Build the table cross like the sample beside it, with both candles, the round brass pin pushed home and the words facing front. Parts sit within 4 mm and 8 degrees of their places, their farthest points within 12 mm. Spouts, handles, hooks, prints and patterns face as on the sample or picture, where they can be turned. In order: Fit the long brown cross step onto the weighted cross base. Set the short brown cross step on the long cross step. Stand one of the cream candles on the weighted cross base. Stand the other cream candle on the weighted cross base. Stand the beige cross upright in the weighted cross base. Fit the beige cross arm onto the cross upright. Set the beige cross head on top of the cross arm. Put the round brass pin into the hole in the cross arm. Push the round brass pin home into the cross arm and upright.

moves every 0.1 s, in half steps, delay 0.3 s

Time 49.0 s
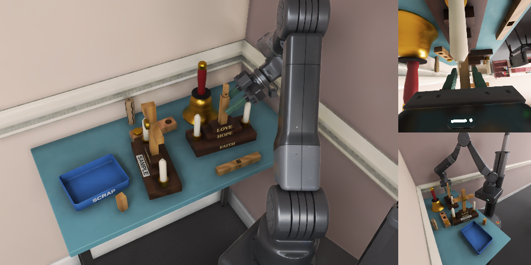C543 R522701494424557468539500408036e556597452

R518488506509500479500
R528484506514500473506
R543474503516498469500
R556470495514498468500
R571494474516498467500
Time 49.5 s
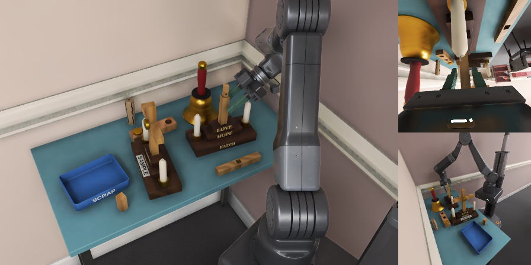C543 R524700496430565470539499408036e555594448

R577528448517498465500
R565552432517498465500
R544564423517496465500
R511566420517496465500
R480564421516496462500
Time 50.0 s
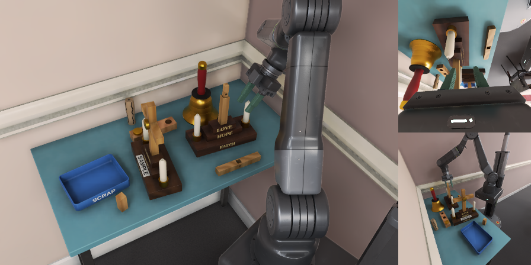C543 R540698491453586480540501409042e555584435

R459562426516496462500
R453560433514496465500
R464556452512498471500
R476548469510498480500
R489534484506498489500
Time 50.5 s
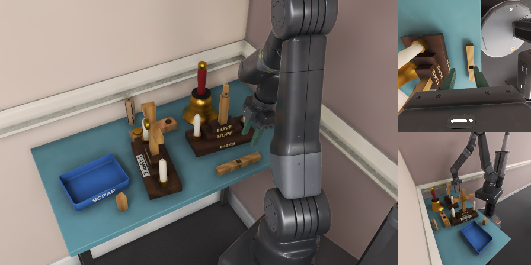C543 R541715471484598493544501410042e546580425

R498520493
R501508498
hold
hold
R501510498
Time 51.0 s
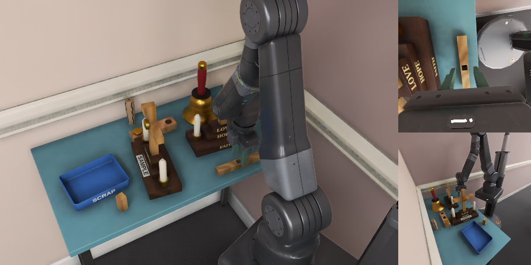C543 R535726464500600500546500411042e535583427

R501520498
R501528498
R500530500
R500526497
R500518497
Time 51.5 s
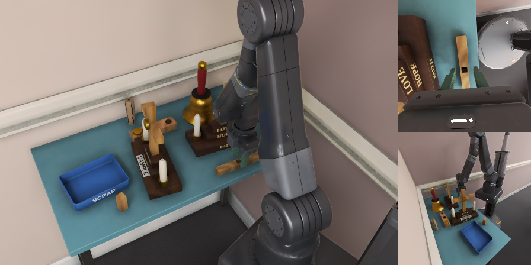C543 R535729464500600500546500411042e534584430

hold
hold
hold
R501500498500500500472
hold
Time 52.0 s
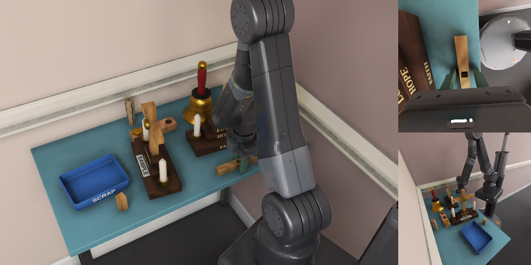C543 R535734464500600500546500411042e531588435

hold
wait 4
R500498500500500500490
hold
hold
hold
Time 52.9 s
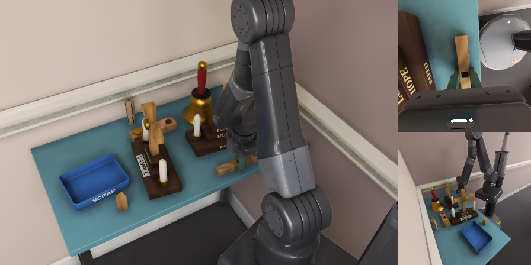C543 R535735464500600500546500411021e531588435

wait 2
R500484497
R500466497
R500438500500502500500
R499416502
R498402503500502500500
R498398506500502500500
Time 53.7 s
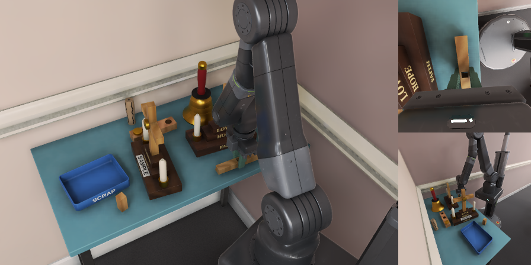C543 R535731464500600500546500411021e532586432

R496396512500504500500
R492398517
R489400524500502500500
R487404530500502500500
R482408539
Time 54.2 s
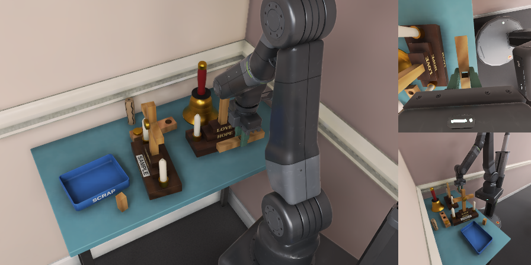C543 R535709465500600500544500410021e543575410

R478412549500502500500
R475420559500504500500
R472430566
R468444574500502500500
R468460574500502500500
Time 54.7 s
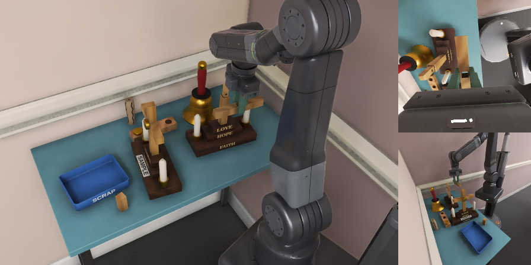C543 R531681475500600500542500409021e548572400

R477494556500502500500
R487522530
R494526511
R499516502
hold
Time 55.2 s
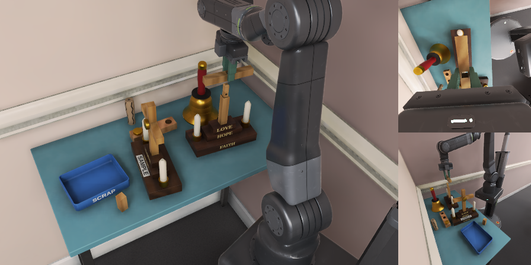C543 R523669493500600499539499408021e543575410

R501502496
hold
hold
R502506497
R502514497
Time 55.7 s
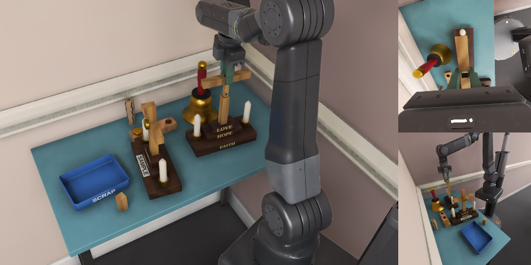C543 R523673495500600499539500408021e542576413

R502518497
R500518497
R500526497
R500536497
R500540497
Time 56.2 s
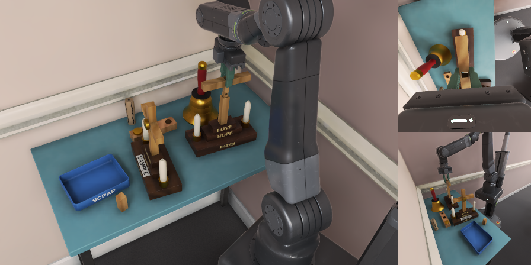C543 R523676495500600499539500408021e541576414

R501536498
R500528497
R500518497
hold
hold
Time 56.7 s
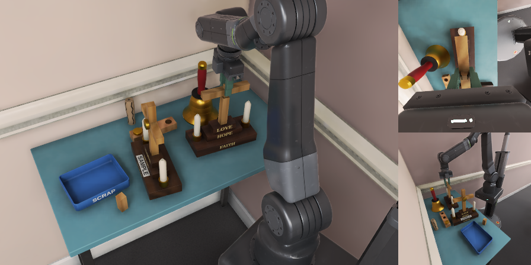C543 R523685495500600499539499408021e540578418

R501498498500500500500
hold
hold
hold
R500498497500500500515
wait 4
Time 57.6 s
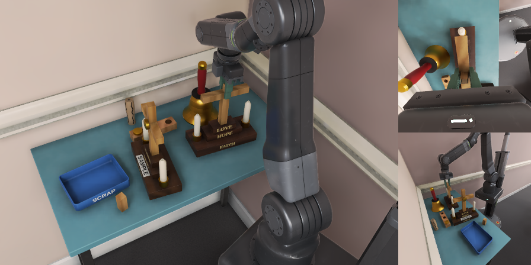C543 R523687495499600500539500408021e539578419

hold
hold
R501488498
R501474496500500500506
R495452486500498500500
R488434473500496500500
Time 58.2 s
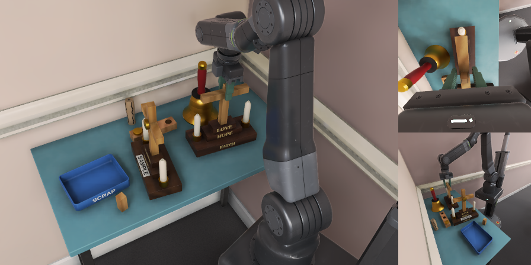C543 R523687495499600500539500408036e539578419

R474438445500494500500
R461456420500494500500
R453478403500492500500
R452490402500492500500
R449498403500492500500
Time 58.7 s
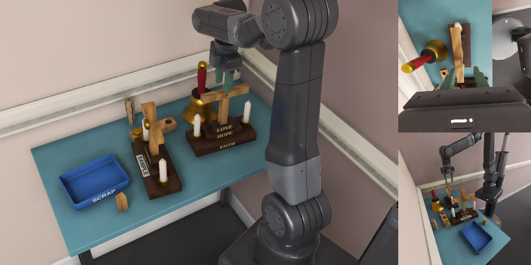C543 R519674487499600500542500409042e542575409

R447502404499492502500
R442506408499492502500
R437506411498492499500
R428504417498492499500
R421504422499492502500
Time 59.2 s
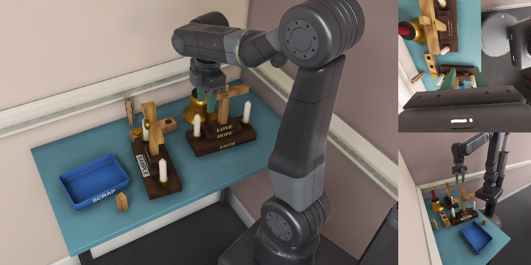C543 R505672461500600500549500413042e547571392

R416506428499492502500
R412506435499492502500
R407506441499492502500
R405508447499492502500
R404518451499494502500
